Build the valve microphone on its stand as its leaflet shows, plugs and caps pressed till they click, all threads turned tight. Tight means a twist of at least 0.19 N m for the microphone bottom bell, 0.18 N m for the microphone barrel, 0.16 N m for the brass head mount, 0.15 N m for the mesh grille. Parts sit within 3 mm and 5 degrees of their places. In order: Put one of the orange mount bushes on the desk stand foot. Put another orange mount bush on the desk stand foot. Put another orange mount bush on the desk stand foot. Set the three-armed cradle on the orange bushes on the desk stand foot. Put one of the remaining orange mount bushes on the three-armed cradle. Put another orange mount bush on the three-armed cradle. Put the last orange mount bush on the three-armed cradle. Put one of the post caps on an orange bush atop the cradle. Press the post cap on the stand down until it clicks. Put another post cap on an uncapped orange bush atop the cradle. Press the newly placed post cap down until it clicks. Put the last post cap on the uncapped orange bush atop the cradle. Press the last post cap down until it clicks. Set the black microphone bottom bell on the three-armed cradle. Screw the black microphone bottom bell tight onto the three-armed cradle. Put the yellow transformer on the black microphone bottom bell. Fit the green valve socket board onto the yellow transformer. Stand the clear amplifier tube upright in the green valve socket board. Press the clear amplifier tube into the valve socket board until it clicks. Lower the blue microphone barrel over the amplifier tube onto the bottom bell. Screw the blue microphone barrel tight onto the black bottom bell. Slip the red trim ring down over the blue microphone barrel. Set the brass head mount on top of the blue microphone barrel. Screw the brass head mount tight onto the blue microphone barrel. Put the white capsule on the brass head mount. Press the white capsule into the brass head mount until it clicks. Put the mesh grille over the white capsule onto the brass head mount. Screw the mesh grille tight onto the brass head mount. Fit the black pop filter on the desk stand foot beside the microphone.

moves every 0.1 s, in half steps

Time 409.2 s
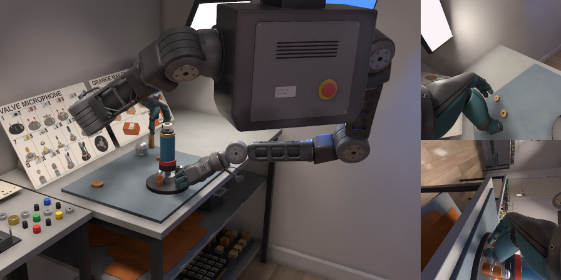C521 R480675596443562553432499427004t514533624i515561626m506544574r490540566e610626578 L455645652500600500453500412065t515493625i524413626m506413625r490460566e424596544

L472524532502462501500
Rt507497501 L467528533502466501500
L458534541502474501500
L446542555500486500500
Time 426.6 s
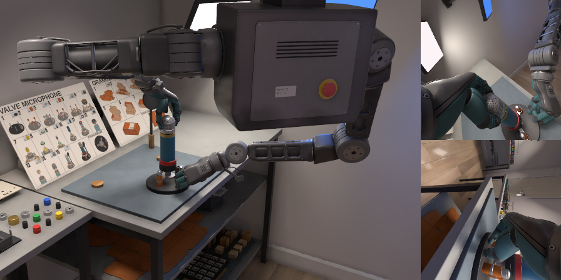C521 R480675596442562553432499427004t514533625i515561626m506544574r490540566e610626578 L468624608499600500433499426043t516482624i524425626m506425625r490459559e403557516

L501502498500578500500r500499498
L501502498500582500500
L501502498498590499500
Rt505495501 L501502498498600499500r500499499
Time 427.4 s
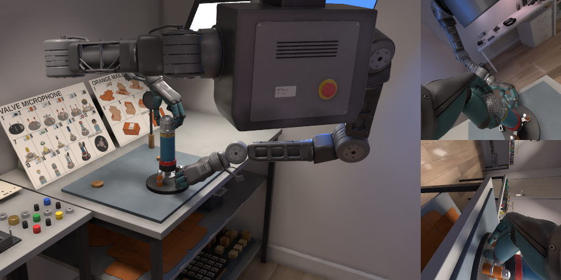C521 R480675596442562553432498427005t514532624i516560625m506544574r490540566e610626579 L468624608500600500413500550043t515482624i524425626m506425625r490457556e409560543

L501502498498606499500e540498585
L501500498498596499500e536484573
L501500498499560502500
Rt505497502 L501500498499524502500
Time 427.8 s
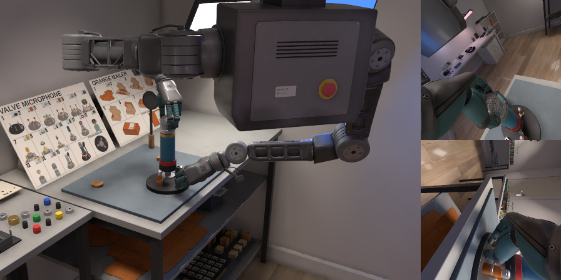C521 R480675596442562553432498427005t514532624i516560625m506544574r490540566e610625579 L468624608500600500451500587043t515482624i524425626m506425625r490457556e415559557

L501500498500504500500
hold
Lt500488498i500506499m500506498
L501500498500498500500t500496500i500502500m500502500
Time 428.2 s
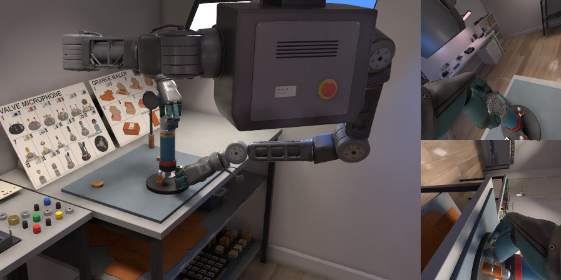C521 R480675596442562553432499427004t514533624i515561626m506544574r490540566e611626578 L468624608500600500452500588043t515483624i524425626m506425625r490457556e416559557

L501502498500496500500t500501500i500499500m500499500
L501502498500488500500t500503500i500496500m500497500
L501502498500474500500t500505500i500493500m500495500
L501500498500440500500t500505500m500495500r500502505
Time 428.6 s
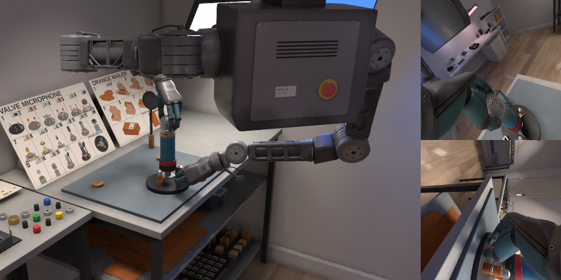C521 R480675596442562553432499427004t514533624i515561626m506544574r490540566e610626578 L468624608500600500441500580053t515487624i524419626m506420626r490458556e414559555

L501500498500408500500t500502500i500498500m500497500r500501505e465496433
L501500498500390500500r500501505
Ri501499499 L501500498500386500500t500499500r500501505
L501500498500386500500
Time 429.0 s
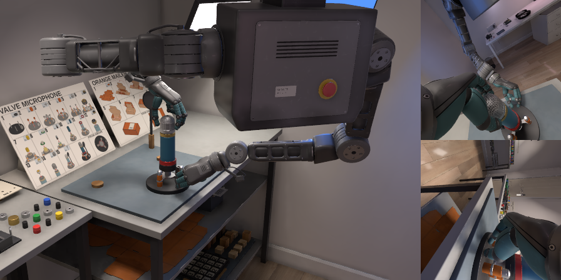C521 R480675596443562553431499427004t514533624i515562625m506544574r490540566e611626578 L468624607499600499401499517055t515488624i524418626m506419626r490460564e407559540

L501502498500390500500r500500503
L503500500503398500500e482482418
Ri502497500 L503500500503404500500r500500501
L501500498501412498500
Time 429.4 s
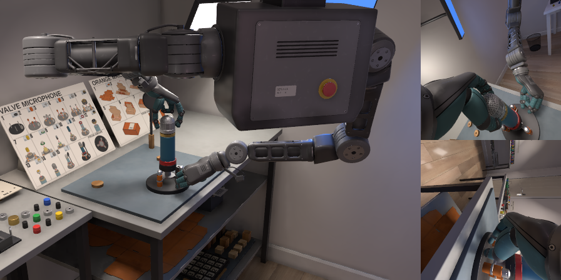C521 R480675596443562553431499427004t514533624i515562625m506544574r490540566e610626578 L468624608499600500414499449055t515488624i524418626m506419626r490460566e403556523

L501502498500420500500
L501500498500426500500
L504500498500428500500
L503500500500424500500
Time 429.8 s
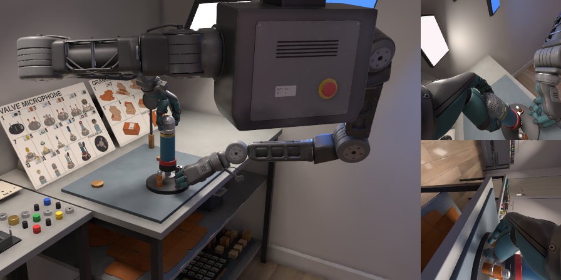C521 R480675596443562553431499427005t514533624i515561625m506544574r490540566e610626578 L468624607499600499451499413055t515488624i524418626m506419626r490460566e403556516

L503500500500422500500
L502500501502416501500
Ri502497500 L502500501502410501500
L502500501502402501500
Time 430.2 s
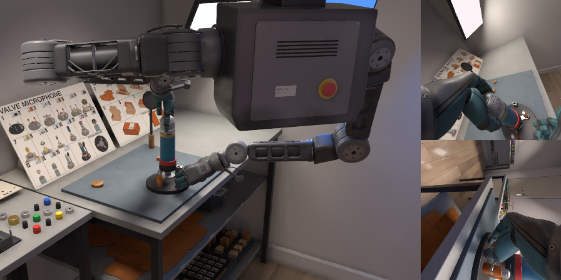C521 R480675596443562553431499427005t514533625i515561626m506544574r490540566e610626578 L468624607500600500510500400055t515488624i524418626m506419626r490460566e403559520

L502500501502394501500e518530594
Rt506496500 L502502501500388503500
Ri502498499 L499500502500386503500
L501500498499402502500
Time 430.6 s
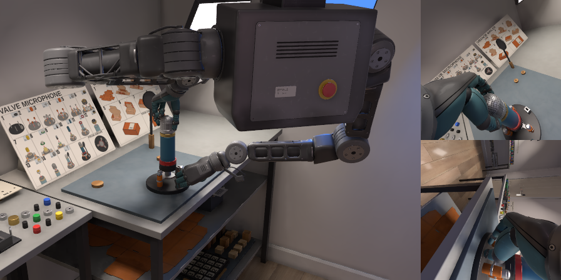C521 R480675596442562553432499427005t514532624i516560625m506544574r490540566e610626578 L467624608500600501576500435055t515488624i524418626m506419626r490460566e409566540

Rt505497501 L504500498499444502500
hold
L501502498
Rt506497501
Lt500495500i500505500m500506500
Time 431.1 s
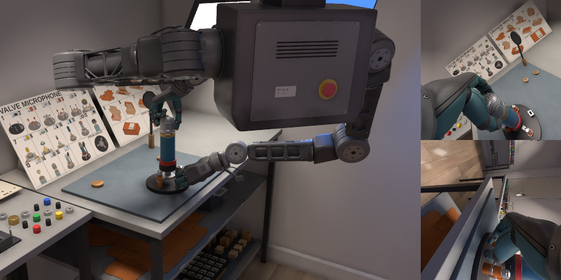C521 R480675596442562553432499427005t514532624i516561625m506544574r490540566e610626578 L468624607499600500585501448055t515488624i524418626m506419626r490460566e412570547

Rt506498501
Lt500495500i500506500m500506500
Lt500496500i500507500
Lt500501500i500502499m500501499
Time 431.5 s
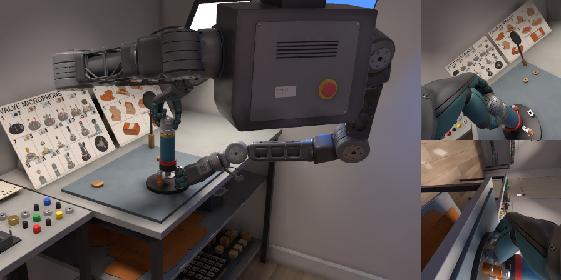C521 R480675596443562553432499427005t514532624i516561625m506544574r490540566e610626578 L468624608499600500585501448046t515485625i524425626m506424625r490460566e412570547

Lt500494499i499504499m500504499r500500499
Lt501487498i499506498m500506498r500500497
Lt501482497i499509499m500509498
L501502498500516500500r500500497e491486489
Rt506498502i502497501 L501502498498558499500t501483497i499510499m500509498r500500497
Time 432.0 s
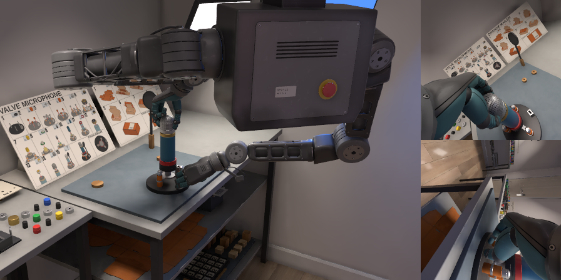C521 R480675596442562553432499427005t514533624i516561625m506544574r490540566e610626578 L468624608499600500581501441043t515482624i524425626m506425625r490460562e412569546

L501502498498596499500t501483497i499510498
L501502498500612497500r500500497
L502502497500614497500
Ri501498499 L502502497500608497500r500499497e479456406
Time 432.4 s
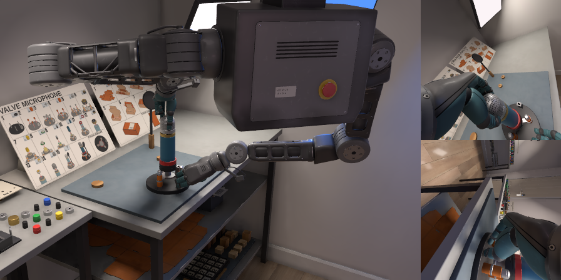C521 R480674596442562553432499427004t514533625i516560626m506544574r490540566e611626578 L468624608499600499517499402042t515483624i524426625m506425625r490460559e404561526

L502502497500600497500
Rt506497500 L501502498500588497500
L500502497500580497500r500499499
Ri502497499 L498502499500576497500
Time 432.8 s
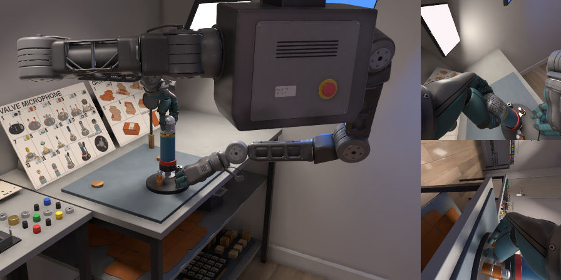C521 R480675596442562553432499427005t514533625i515560626m506544574r490540566e611626578 L468624607499600499458499409042t515483624i524426625m506425625r490458557e403556516

L500502500501574498500
L500502500500572500500r500499499
Ri501498499 L501502498500572500500
L501502498498578499500e502500541
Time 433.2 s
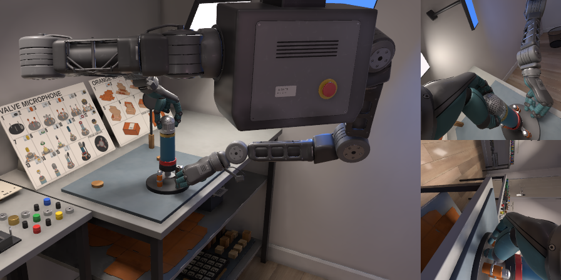C521 R480675596442562553432499427005t514533624i515561625m506544574r490540566e610626578 L468624608499600500419499442042t515482624i524426625m506425625r490457556e403556519

L501502498498586499500
L501502498498594499500
L501502498500604500500
L501502498500612500500e524510591
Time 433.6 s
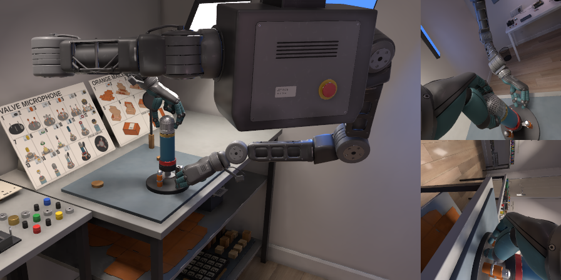C521 R480675596443562553431499427005t514533624i515561625m506544574r490540566e610626578 L468624608499600500400499506042t515483624i524426625m506425625r490457556e405557532

Ri502497499 L501502498498616499500
L501502498498616499500e539504600
Rt505498501 L501502498500616500500
Ri501496500 L500502497500606500500e540490578
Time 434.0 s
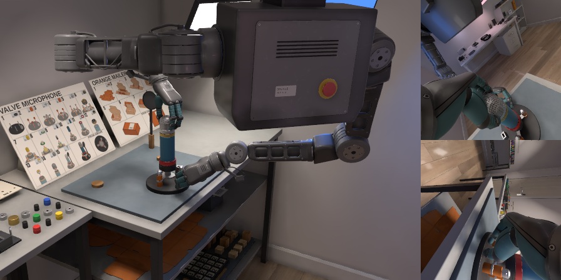C521 R480675596443562553431499427005t514533624i515562625m506544574r490540566e610625578 L468624608500600500436500577042t515483624i524426625m506425625r490457556e412559551

L500502497499566502500
Ri502495500 L498500499499526502500
L500502497
Rt506497500
L501502498500498500500t501487498i499506499m500506499
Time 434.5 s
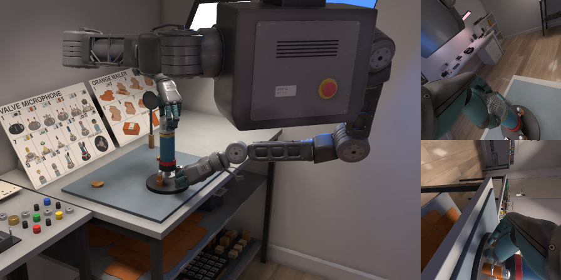C521 R480675596442562553432499427005t514532624i515560626m506544574r490540566e610625578 L467624608499600500452500588042t515483624i524426625m506425625r490457556e416557557

L501502498t500496500i500502500m500502500
Rt505499501 L501502498500496500500t500501500i500499500m500499500
Ri501498499 L501502498500488500500t500503500i500497500m500497500
L501502498500474500500t500505500i500494500m500494500
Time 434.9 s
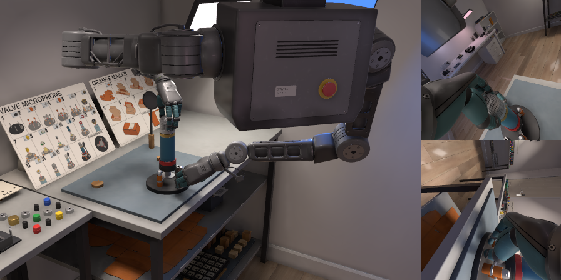C521 R480675596442562553432499427005t514532624i515560626m506544574r490540566e610625579 L467624607499600500449500586046t515485624i524424626m506423626r490457556e415557557

L501502498500440500500i500494500m500494500r500502505e476494461
L503500500500408500500t500502500i500497500m500496500r500501505
L501500498500390500500m500499500r500501505
L502500497500386500500r500501505
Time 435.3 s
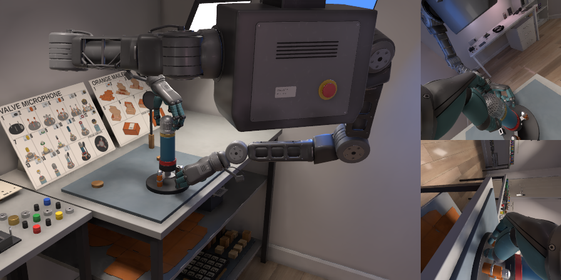C521 R480675596442562553432499427005t514533624i515561625m506544574r490540566e611626578 L467625607499600500411499546055t515488625i524419626m506418626r490458561e409557545

L502500497501386498500r500501505e466486400
L501500498503388500500
L503498500503396500500
Rt506499500 L504500498501406498500
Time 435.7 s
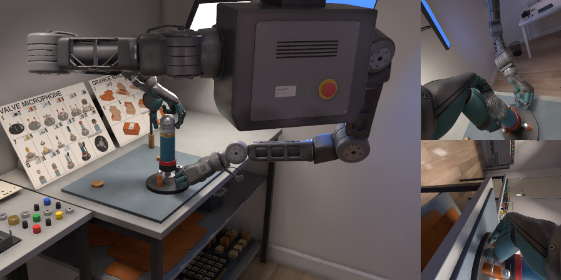C521 R480675596443562553432499427005t514533624i515561625m506544574r490540566e610626578 L467625607499600500405499470055t515488624i524419626m506418626r490459566e404555526

Ri502497499 L503500500500414500500
L503500500500420500500
L504500498500426500500
L504500498500428500500
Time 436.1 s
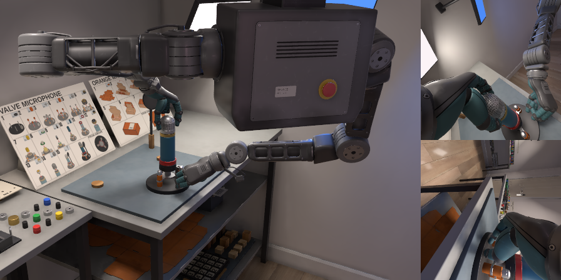C521 R480675596442562553432499427005t514533624i515561625m506544574r490540566e610626578 L468624607499600499436499423055t515488624i524419626m506418626r490459566e403554517

L503502500500426500500
L502500501502424501500
Rt506499501i502496500 L503502500502420501500
L502500501502410501500
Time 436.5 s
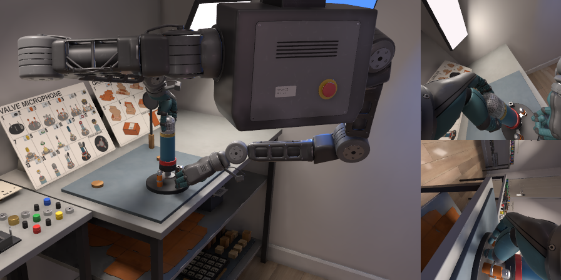C521 R480675596442562553432499427005t514532624i515561625m506544574r490540566e610626578 L468625607499600499483499401055t515488624i524419626m506418626r490459566e403556518

L502500501500402500500
L500498503502394501500e517524593
L502500501502390501500
L502500501500386503500
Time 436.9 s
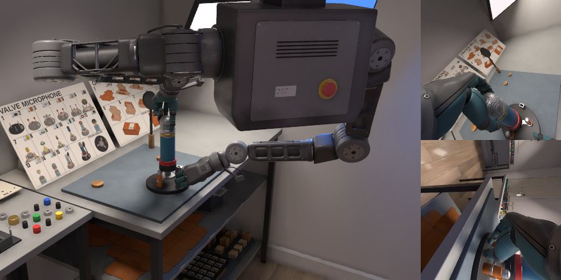C521 R480675596442562553432499427005t514532624i515560626m506544574r490540566e610625578 L468624607500600500553500415055t515488624i524419626m506418626r490459566e406561534

L502502501499400502500e543534602
Rt506500500 L502500501499440502500
L501500498499478502500
hold
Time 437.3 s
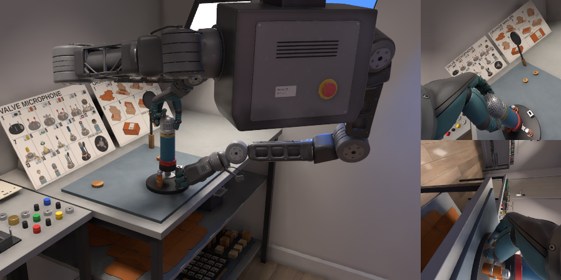C521 R480675596442562553432499427005t514532624i515560626m506544574r490540566e610626578 L468624608500600501585500448055t515488624i524419626m506418626r490459566e412566548

L501502498
Lt500495500i500505500m500505500
hold
Lt500495500i500505500m500505500
